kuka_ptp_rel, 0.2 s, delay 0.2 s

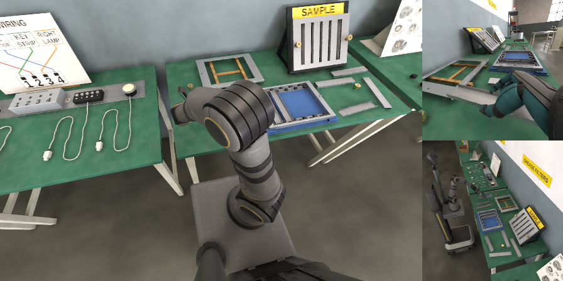R joints -42 18 -14 122 106 -55 14, 501 51 76, 76 -4 -65, -5 -100 0, 19, tips 13 17 104, 12 61 105, 6 37 55. Torso joints 466. Base. Camera 5 145 601, 49 -11 -86, -22 -98 0

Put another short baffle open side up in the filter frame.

PTP_REL {A1 0.05, A2 0.00, A3 -0.01, A4 -0.07, A5 0.01, A6 0.02, A7 -0.08}
GRIP(3.9)
SET_middle({middle_x 0.0, middle_y 1.0, middle_z -0.5})
